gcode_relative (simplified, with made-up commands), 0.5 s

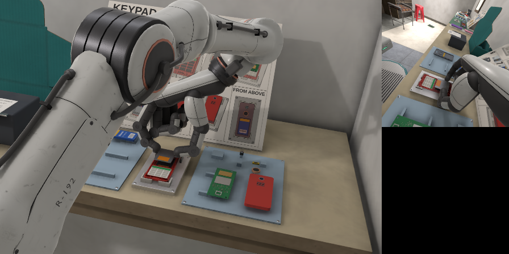R 619 -100 26, -27 3 -96, 12 99 0, 15, tips 25 41 155, 25 90 157, 9 64 89, -14 60 80, -31 60 72. Base. Camera -205 -249 486, 90 11 -42, 17 -98 10

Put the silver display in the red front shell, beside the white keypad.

G91 G1 X0.0 Y-0.6 Z-2.7 A-0.1 B-0.1 C0.5 S0.0
